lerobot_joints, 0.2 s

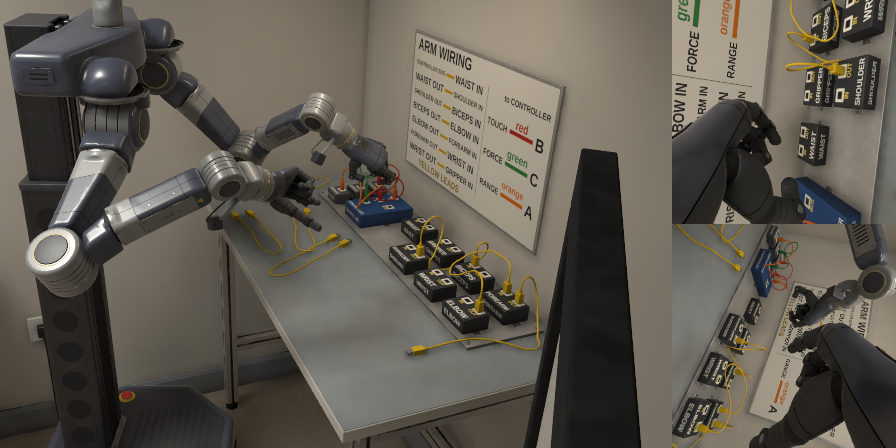R joints 96 58 -84 122 91 -51 -97, 460 -238 1053, 85 0 -53, 0 100 0, 69, tips 16 -10 123, 15 105 124, 7 43 74, -10 40 66, -22 39 60. L joints 1 48 -38 84 -5 -90 2, 605 85 987, 18 46 -87, -93 36 0, 24, tips 17 -20 106, 17 -74 107, 6 -44 74, -10 -40 66, -21 -39 60. Torso joints 601. Base. Camera 430 -1506 1637, 5 90 -43, 100 -4 3
{"right_j1.pos": 95.7, "right_j2.pos": 57.5, "right_j3.pos": -83.6, "right_j4.pos": 121.7, "right_j5.pos": 90.7, "right_j6.pos": -51.0, "right_j7.pos": -96.7, "right_grip.pos": 72, "right_thumb_x.pos": 16.2, "right_thumb_y.pos": -10.2, "right_thumb_z.pos": 123.4, "right_index_x.pos": 15.4, "right_index_y.pos": 104.8, "right_index_z.pos": 123.8, "right_middle_x.pos": 6.6, "right_middle_y.pos": 43.3, "right_middle_z.pos": 74.3, "right_ring_x.pos": -10.1, "right_ring_y.pos": 40.0, "right_ring_z.pos": 65.9, "right_little_x.pos": -21.8, "right_little_y.pos": 38.7, "right_little_z.pos": 59.9, "left_j1.pos": 1.0, "left_j2.pos": 48.0, "left_j3.pos": -38.1, "left_j4.pos": 83.5, "left_j5.pos": -4.9, "left_j6.pos": -90.2, "left_j7.pos": 2.4, "left_grip.pos": 25, "left_thumb_x.pos": 16.6, "left_thumb_y.pos": -19.9, "left_thumb_z.pos": 105.9, "left_index_x.pos": 16.7, "left_index_y.pos": -73.5, "left_index_z.pos": 107.4, "left_middle_x.pos": 6.2, "left_middle_y.pos": -43.6, "left_middle_z.pos": 73.9, "left_ring_x.pos": -9.7, "left_ring_y.pos": -39.8, "left_ring_z.pos": 65.9, "left_little_x.pos": -21.0, "left_little_y.pos": -38.9, "left_little_z.pos": 59.5, "t1.pos": 601.4, "forward.pos": 0.0, "left.pos": 0.0, "turn_left.pos": 0.0}

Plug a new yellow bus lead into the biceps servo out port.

{"right_j1.pos": 95.7, "right_j2.pos": 57.5, "right_j3.pos": -83.6, "right_j4.pos": 121.7, "right_j5.pos": 90.7, "right_j6.pos": -51.0, "right_j7.pos": -96.7, "right_grip.pos": 75, "right_thumb_x.pos": 14.8, "right_thumb_y.pos": -11.8, "right_thumb_z.pos": 123.0, "right_index_x.pos": 15.6, "right_index_y.pos": 105.8, "right_index_z.pos": 123.4, "right_middle_x.pos": 6.6, "right_middle_y.pos": 43.4, "right_middle_z.pos": 73.7, "right_ring_x.pos": -10.2, "right_ring_y.pos": 40.0, "right_ring_z.pos": 65.8, "right_little_x.pos": -21.5, "right_little_y.pos": 38.8, "right_little_z.pos": 60.0, "left_j1.pos": 1.0, "left_j2.pos": 47.9, "left_j3.pos": -38.1, "left_j4.pos": 83.6, "left_j5.pos": -4.9, "left_j6.pos": -90.2, "left_j7.pos": 2.5, "left_grip.pos": 25, "left_thumb_x.pos": 16.6, "left_thumb_y.pos": -19.9, "left_thumb_z.pos": 105.9, "left_index_x.pos": 16.7, "left_index_y.pos": -73.5, "left_index_z.pos": 107.4, "left_middle_x.pos": 6.2, "left_middle_y.pos": -43.7, "left_middle_z.pos": 73.7, "left_ring_x.pos": -9.8, "left_ring_y.pos": -39.8, "left_ring_z.pos": 65.7, "left_little_x.pos": -21.2, "left_little_y.pos": -39.3, "left_little_z.pos": 59.3, "t1.pos": 601.4, "forward.pos": 0.1, "left.pos": 0.0, "turn_left.pos": 0.0}
